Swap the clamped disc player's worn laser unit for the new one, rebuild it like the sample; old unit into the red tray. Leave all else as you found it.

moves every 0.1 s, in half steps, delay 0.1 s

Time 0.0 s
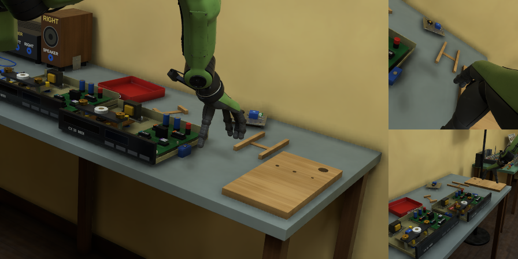C521 R527644617500600500569500573096t515488623i521606624m504606625r487607622e500535561

hold
R500494500e500494500
R500480500e500480500
R498466501e500466500
R498458501e500460500
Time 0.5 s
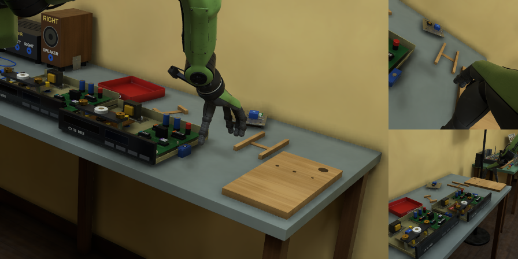C521 R528642617500600500569500573096t515488623i521606624m504606625r487607622e500533561

R499464498e500466500
R499480498e500480500
R500496500e500496500
hold
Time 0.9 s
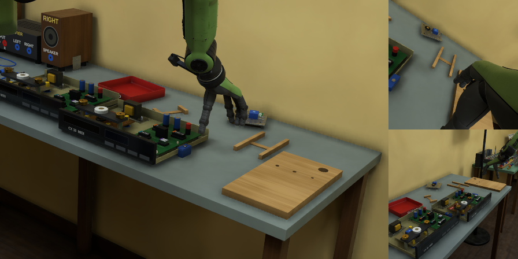C521 R527635617500600500568500573096t515488623i521606624m504606625r487607622e500526561

hold
hold
hold
Rm500497500
Ri498500500m500480498r500487501
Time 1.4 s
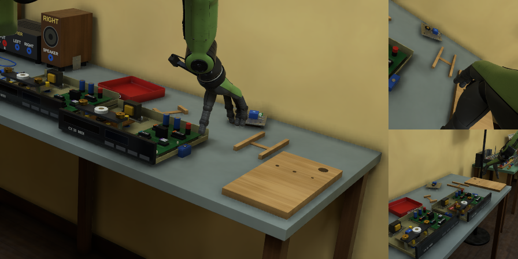C521 R527636617500600500569500573096t515488623i521606624m504606625r487607622e500526561

Ri496500500m501453483r500460494
Ri495500500m502445459r502440468
Rm502462455r503450451
Ri498500500m501486468r503477454
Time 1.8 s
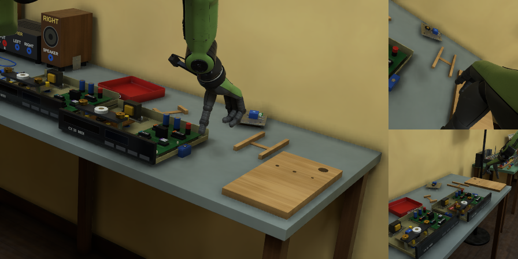C521 R527636617500600500568500573073t515488623i516605624m506546588r489544592e500526561

hold
hold
R493494493504500495500t500501500i500498500r500500497
R486486486511502491500t500510501i500490501r500500499
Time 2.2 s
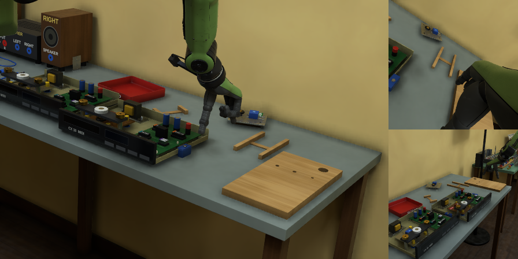C521 R527635617500600501568499573072t515488623i515605624m506544575r490540567e500526561

R478480481517504486500t500514501i500487501
R473478482519508482500t500515501i500485501
R474482486519512482500t500513500i500486500
R477486494519514485500t500513500i500487500
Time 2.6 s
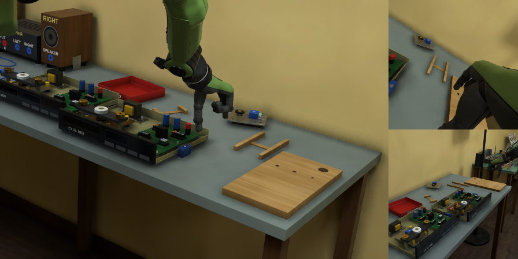C521 R522631613514598514571480567045t515505624i516586625m506544575r490540566e492541534

R478488500517518486500t500513500i500488500
R479490502517522489500t500512500i500488500
R482492505516524492500t500510500i500489500
R484494508514526493500t500509500i500495500
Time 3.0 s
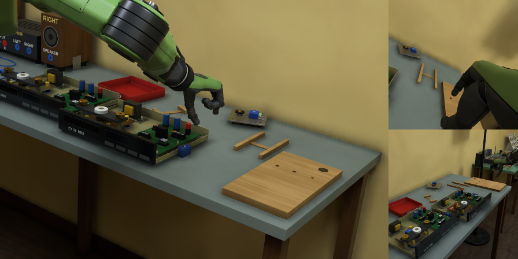C521 R518628614525594524578466552022t515520624i516571625m506544574r490540566e478567520

R486496514511528495500t500502500i499496500
R487494521509528499500t500503500
R488494525505528504500t500504499i500495499
R488494529501528509500t501516496i502484496m500500497r500500498
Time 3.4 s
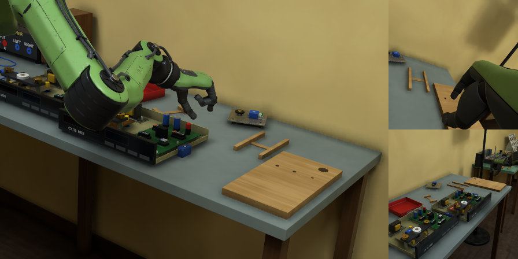C521 R516627618531592523587463532015t515525624i515567625m506544574r490540566e463599526

R488490537497524514500t500504499i500495499m501500500r500500499
R488488539492518517500t499497501i499505501m500500501r500500501
R486488543487510521500r500500501
R485486546484504523500
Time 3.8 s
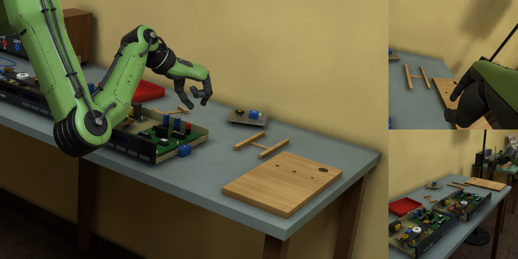C521 R513625625523596516594474521010t515529624i515564625m506544574r490540566e457617545

R485484549482496524500
R483482547481490525500t501499500
R484484537483490521500
R488486525488490515500
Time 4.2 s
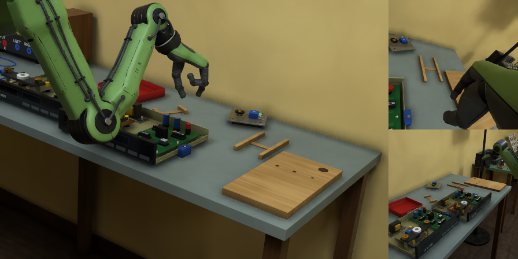C521 R509621635505600504596494527014t515527624i515567625m506544575r490540566e458624574

R493492512
hold
R500500500500500500500
hold
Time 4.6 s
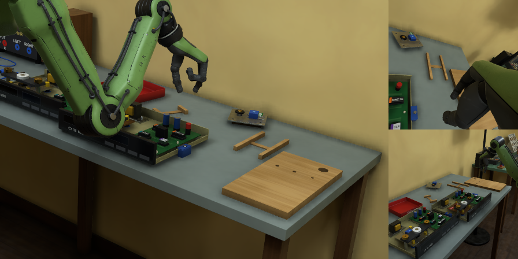C521 R507620637500600500595500530014t515526624i515567625m506544575r490540566e460623583

B499500500
B492500504
B480500511
R495498496500500500500 B466499520
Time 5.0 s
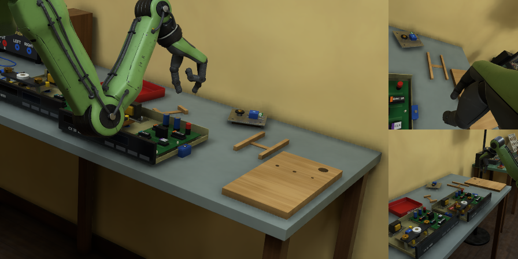C521 R506621637500600500595500531014t515526624i515567625m506544575r490540566e459623582

B454499526
R493496497 B445499529
B441498532
R500498500 B441498534
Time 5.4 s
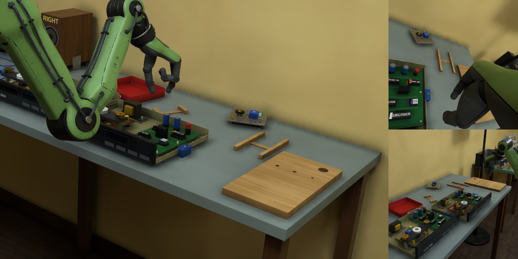C521 R485620630500600500592500540014t515526624i515567625m506544575r490540566e443623571

B445498529
B452499524
B463499519
B477500513
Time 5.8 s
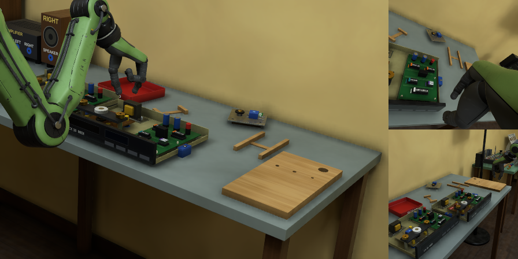C521 R467620622500600500588500547014t515526624i515567625m506544575r490540566e431623561

R504504505 B492500506
B508500510
B524500526
B538501543
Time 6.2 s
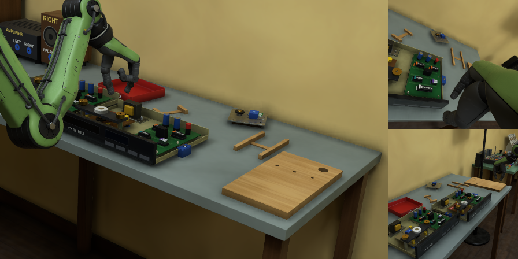C521 R466620625500600500587500550014t515526624i515567625m506544575r490540566e430623561

B548502555
R501502508 B553503560
B552503559
B546502550
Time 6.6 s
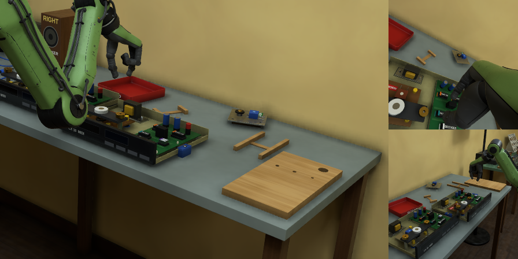C521 R462620669500600500576500565014t515526624i515567625m506544575r490540566e439623600

B534501536
B519501521
hold
R499496490
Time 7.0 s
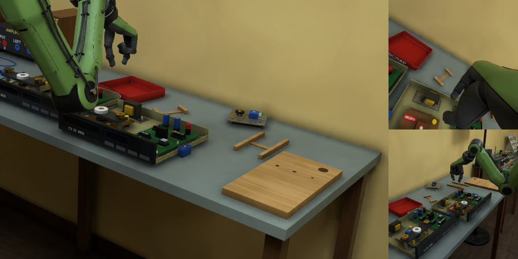C521 R458620687500600499571500571014t515526624i515567625m506544575r490540566e440623616

hold
hold
hold
hold
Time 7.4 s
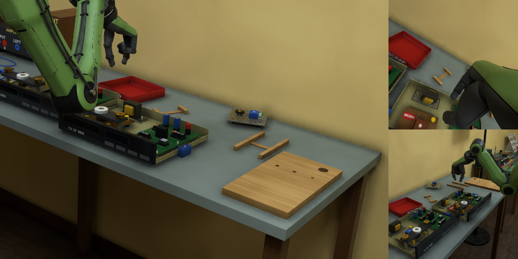C521 R458620685500600500571500570014t515526624i515567625m506544575r490540566e440623615

hold
hold
hold
hold
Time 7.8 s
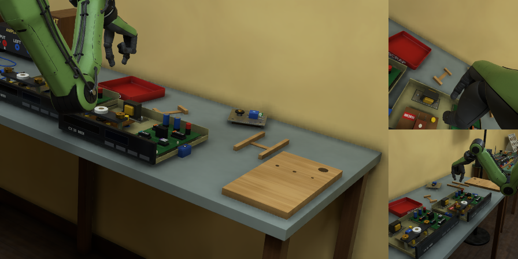C521 R458620685500600500571500570014t515526624i515567625m506544575r490540566e440623615

E491505
E467519
E436537
E411552
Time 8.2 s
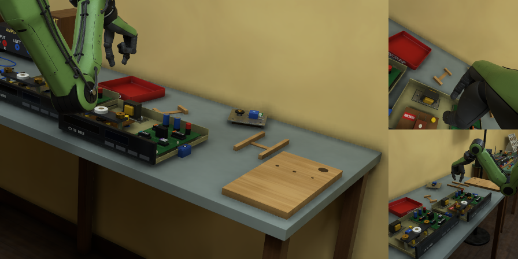C521 R458620685500600500571500570014t515526624i515567625m506544575r490540566e440623615

E403557
E417548
E448530
hold
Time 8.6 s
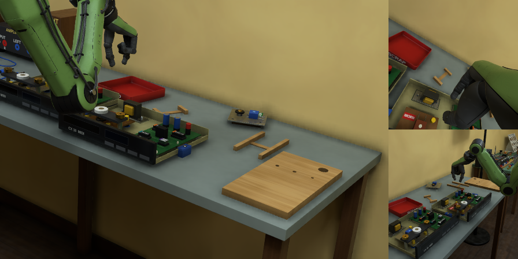C521 R458620685500600500571500570014t515526624i515567625m506544575r490540566e440623615

hold
hold
hold
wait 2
R488514497500494500500
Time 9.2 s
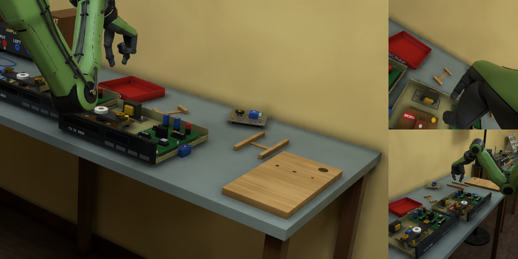C521 R458620685500600500571500570014t515526624i515567625m506544575r490540566e440623615

R474532492500488500500
R462548488500482500500
R452558485500476500500
R447564485500474500500
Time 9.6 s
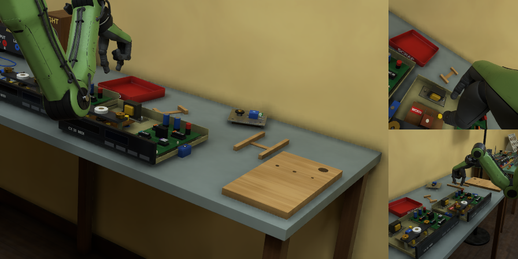C521 R453626683500600500565500576014t515526624i515567625m506544575r490540566e435626609

R445564486500474500500
R449560488500476500500
R456556490500480500500
R472548493500486500500
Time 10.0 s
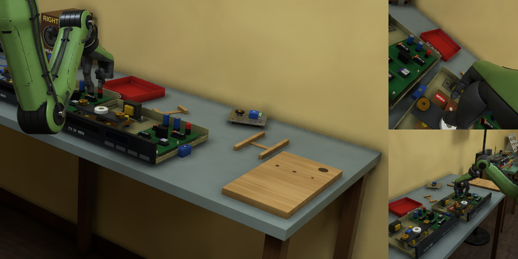C521 R441642680500600500547500588014t515526624i515567625m506544575r490540566e420632595

R488540497
R497532500501498502500
R498524501
R498512501
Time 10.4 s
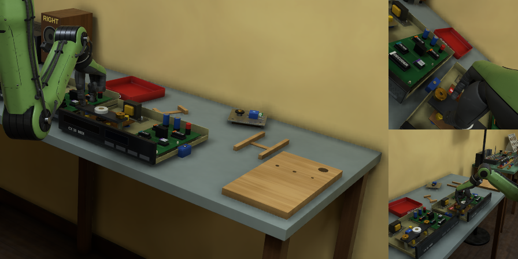C521 R439649679500600500543500590014t515526624i515567625m506544575r490540566e418632592

hold
R500500500
hold
R498500501500498500500
R481498511500490500500
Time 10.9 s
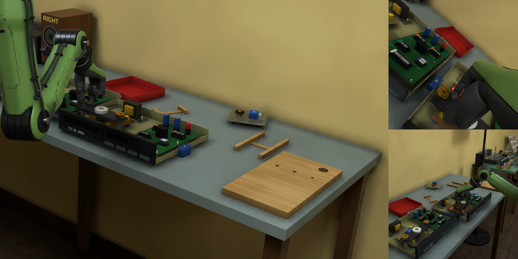C521 R438651679500600500543500590014t515526624i515567625m506544575r490540566e417632591

R464498522500482500500
R454500519500478500500
R452502515500478500500i501494499
R475500530i502492499
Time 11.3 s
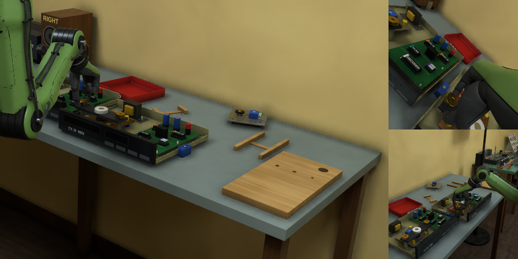C521 R433651683500600500533500594017t515526624i514574626m506544574r490540566e411633594

R507498544500498500500
R530500525500508500500i500499500
R541502495500518500500
R547500483500522500500i499501500
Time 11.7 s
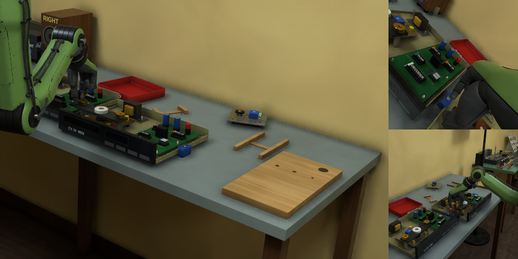C521 R432651689500600500530500595015t518525624i516566625m506544574r490540566e411633601

R547500480500520500500t491504499
R526502468t490509499
R493502456t494509499
R467498475500490500500t500502500
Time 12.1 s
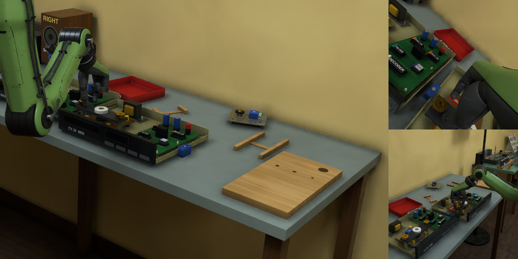C521 R440651683500600500542500591014t513526624i515567625m506544574r490540566e417632593

R456496505500482500500t502499500
R454500519500478500500
R454502519500478500500i501492499
R475500530i502490499
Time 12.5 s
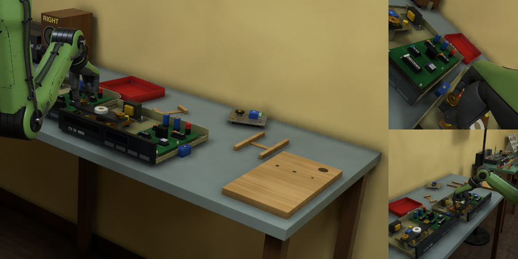C521 R431651683500600500531500595017t514527624i514573626m506544574r490540566e409633595

R506498545500498500500
R532500526500510500500i500499500
R544502495500518500500i499501500
R546500481500520500500
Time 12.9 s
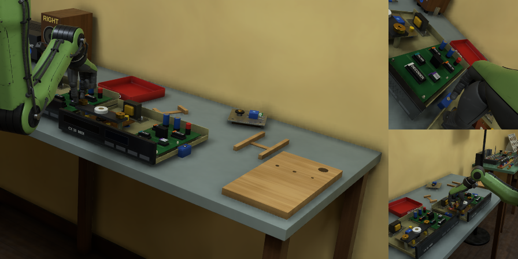C521 R432651689500600500530500595014t518526624i516566625m506544574r490540566e411633601

R547500480500520500500t490503500
R526502468t490509499
R493502456t495508499
R467498475500490500500t500502499
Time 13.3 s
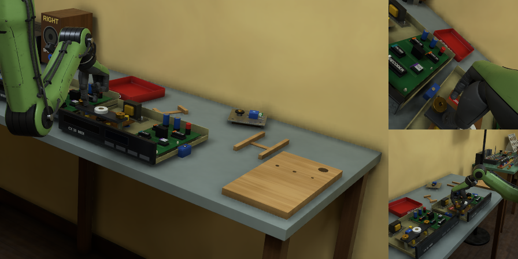C521 R440651683500600500543500591014t513526624i515567625m506544574r490540566e417632593

R456498505500482500500t502499500
R454500519500478500500
R454502519500478500500
R475500531i502491499
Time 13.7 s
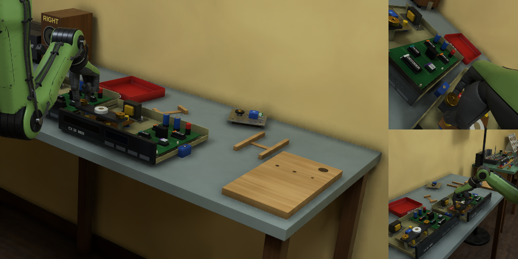C521 R431651683500600500531500595017t514527624i514573626m506544574r490540566e409633595

R506498545500498500500
R530500525498510501500i500499500
R542502494500518500500
R547500483502520499500
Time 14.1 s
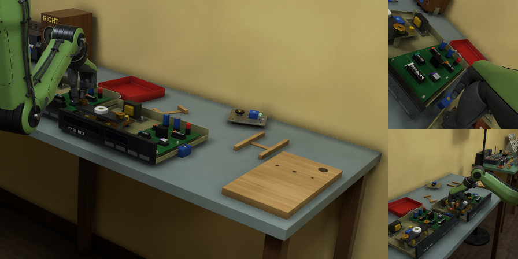C521 R433651689500600500532501595016t521524625i516567625m506544574r490540566e413633600

R547500483502520499500t491504499
R525502470500512500500t491509499
R493502456500502500500t496507499
R468498474500490500500t501501500
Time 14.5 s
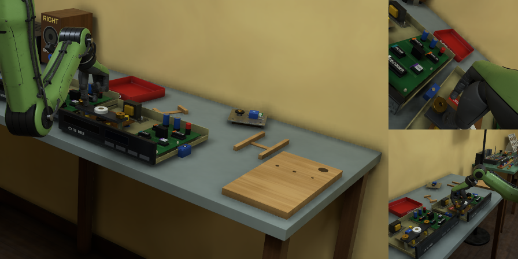C521 R440651683500600500543500590014t513527624i515567625m506544574r490540566e417632593

R456498505500482500500
R454500519500478500500
R453502520498478501500
R475500531i501491499
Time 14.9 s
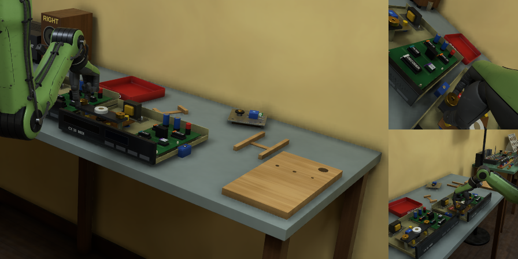C521 R431651683500600500531500595017t515527624i514573626m506544574r490540566e409633596

R507498544500498500500
R530500525500510500500i500499500
R542502497500518500500
R547500483502520499500i500501500
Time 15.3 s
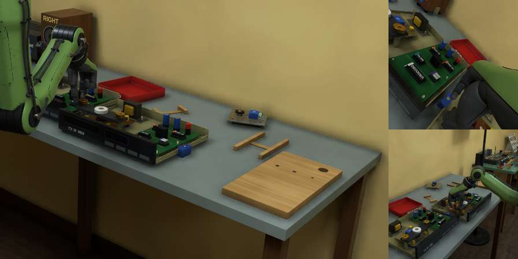C521 R432650689500600500531500595014t518526625i515566625m506544574r490540566e411633601

R547500480502520499500t491504499
R526502468t490509499
R497502455t495507499
R486498463t500501500
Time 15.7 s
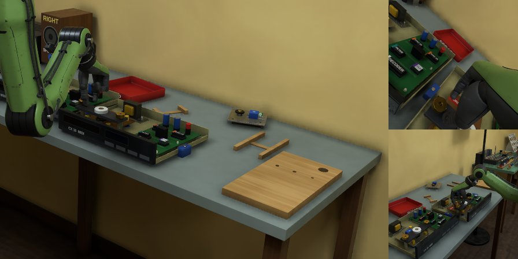C521 R440651683500600500543500590014t513527624i515567625m506544574r490540566e418632593

R491498484500500500500t502499500
hold
hold
R501500502
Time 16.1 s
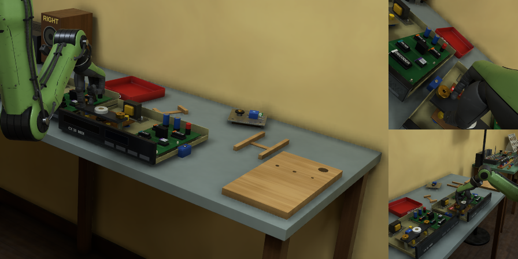C521 R438651679500600500543500590014t514526624i515567625m506544574r490540566e417632591

hold
hold
R500498500
hold
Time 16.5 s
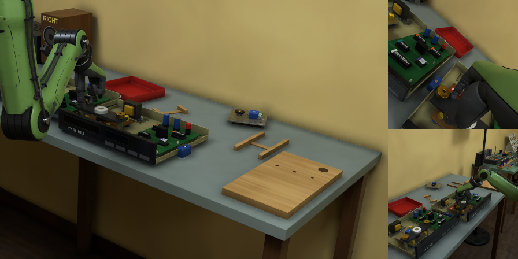C521 R438650679500600500543500590014t514526624i515567625m506544574r490540566e417632591

hold
hold
R481500511500490500500
R461500521500482500500
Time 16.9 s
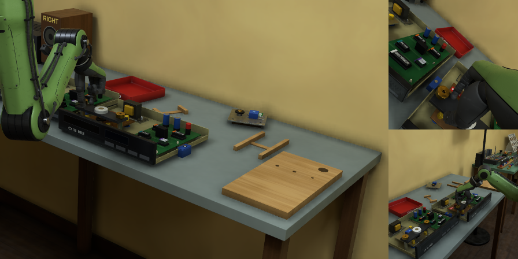C521 R438650679500600500542500591014t514526624i515567625m506544574r490540566e417632591

R453500520500478500500
R450502517500478500500i501494499
R474500529i501491499
R507498544500498500500
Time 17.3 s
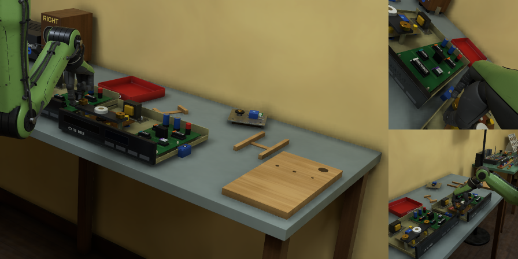C521 R429650684500600500528500596015t514526624i515569625m506544574r490540566e409633595

R532500526498510501500i500499500
R541502495498518501500i500501500
R546500481502520499500
R547500480502520499500t492504499
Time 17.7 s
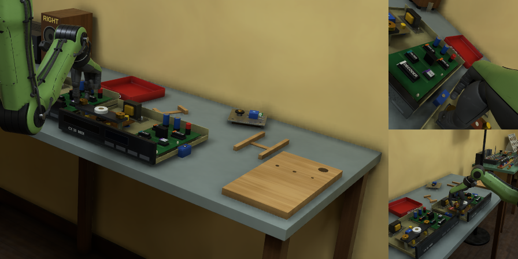C521 R436650687500600500538500593021t521519625i515567625m506544574r490540566e415632599

R526502468t491509499
R493502456t496507499
R467500475500490500500t500501500
R456498505500482500500t502499500
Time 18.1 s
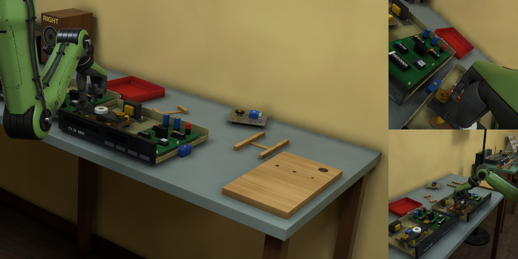C521 R438650680500600500542500591013t513528624i515567625m506544574r490540566e417632593

R453500517500478500500
R453502520498478501500i501492499
R475500530i502490499
R507498544500498500500i500495499
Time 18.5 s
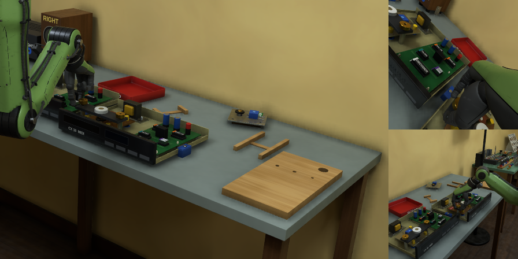C521 R429650685500600500528500596014t515527624i515568625m506544574r490540566e408633598

R530500525500510500500i500499500
R542500497500518500500
R547500483502520499500i500501500
R546500481502520499500t492504499
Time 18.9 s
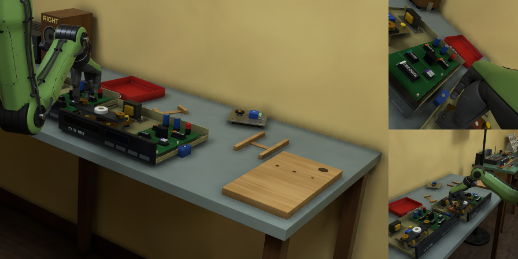C521 R436650687500600500538500593021t521519625i515567625m506544574r490540566e415632599

R524500468t491509499
R493502456t496507499
R470500475500490500500t500501500
R458498506500482500500t502499500
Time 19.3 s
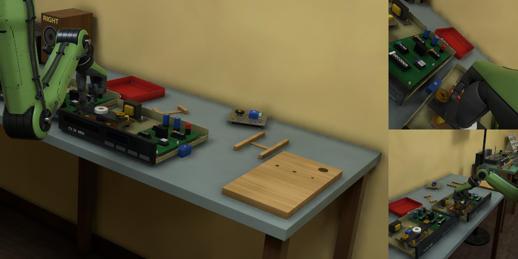C521 R437650680500600500540500592013t513528624i515568625m506544574r490540566e416633592

R454498519500478500500
R451502518498478501500i501492499
R475500530i501490499
R507498544500498500500i500495499
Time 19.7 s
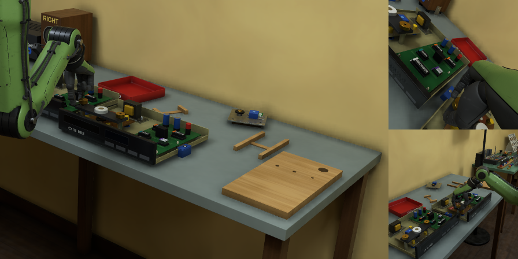C521 R429650685500600500528500596014t515527624i515567625m506544574r490540566e408633598

R530500525500508500500i500499500
R541502495500518500500i500501500
R547500483502522499500
R549500482502520499500t492503499i500501500
